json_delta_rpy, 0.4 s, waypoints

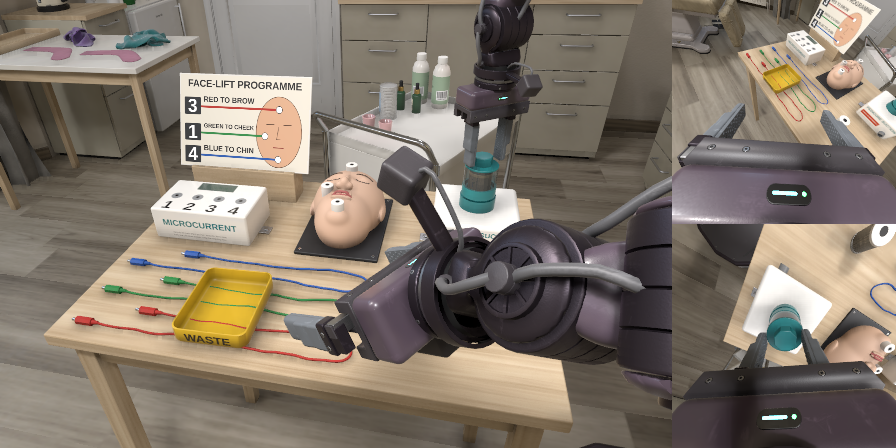R 479 17 184, 0 1 -100, 43 90 0, 49. L 353 491 263, 83 -13 -55, -10 -99 8, 110. Base. Camera 126 734 551, 59 -59 -55, -72 -69 -4

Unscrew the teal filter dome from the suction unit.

{"right": {"position": {"x": 0.0, "y": 0.5, "z": 0.0}, "rotation": {"roll": -0.3, "pitch": -0.1, "yaw": -51.3}}, "left": {"position": {"x": -0.1, "y": 0.1, "z": -0.1}, "rotation": {"roll": 0.1, "pitch": 0.0, "yaw": 0.0}}, "base": {"forward": 0.0, "left": -0.1, "turn_left": 0.0}}
